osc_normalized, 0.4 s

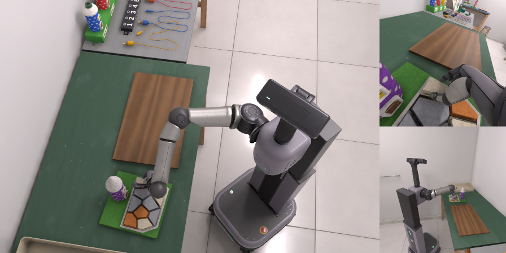R 537 -286 960, 45 -29 -85, -75 -63 -19, 17, tips 13 19 104, 13 60 105, 6 37 53, -8 36 47. Base. Camera 700 300 2614, -26 -37 -89, -80 60 -1

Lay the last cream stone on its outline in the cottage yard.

[0.002, -0.001, -0.048, 0.001, -0.011, -0.003, 0.95, 0.000, 0.000, 0.000, 0.000, 0.000, 0.000, 0.000, 0.000, 0.000, 0.000, 0.000, 0.000, 0.000, 0.000, 0.000]
